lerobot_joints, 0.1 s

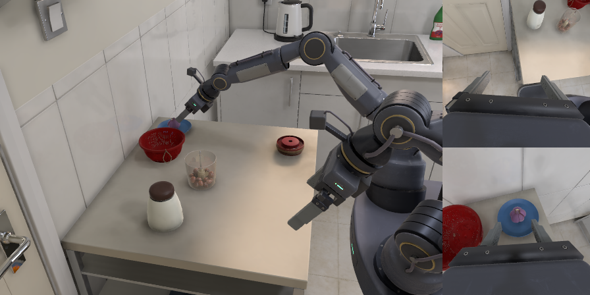R joints 8 49 -3 59 -28 25 13, 757 -359 954, 68 -12 -72, -17 -98 0, 65. L joints -35 -35 -14 116 -31 72 6, 310 282 1151, 53 -12 -84, -21 -98 0, 110. Torso joints 484. Base. Camera 315 846 1610, 21 -82 -53, -97 -23 -3
{"right_j1.pos": 8.3, "right_j2.pos": 49.2, "right_j3.pos": -3.5, "right_j4.pos": 59.5, "right_j5.pos": -28.1, "right_j6.pos": 25.1, "right_j7.pos": 13.1, "right_grip.pos": 59, "left_j1.pos": -34.7, "left_j2.pos": -34.8, "left_j3.pos": -14.5, "left_j4.pos": 115.8, "left_j5.pos": -30.6, "left_j6.pos": 71.8, "left_j7.pos": 5.6, "left_grip.pos": 100, "t1.pos": 484.0, "forward.pos": 0.0, "left.pos": 0.0, "turn_left.pos": 0.0}

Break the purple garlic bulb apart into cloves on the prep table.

{"right_j1.pos": 9.9, "right_j2.pos": 53.5, "right_j3.pos": -2.2, "right_j4.pos": 54.2, "right_j5.pos": -27.5, "right_j6.pos": 25.8, "right_j7.pos": 11.3, "right_grip.pos": 59, "left_j1.pos": -34.7, "left_j2.pos": -34.8, "left_j3.pos": -14.5, "left_j4.pos": 115.8, "left_j5.pos": -30.6, "left_j6.pos": 71.8, "left_j7.pos": 5.6, "left_grip.pos": 100, "t1.pos": 484.0, "forward.pos": 0.0, "left.pos": 0.0, "turn_left.pos": 0.0}
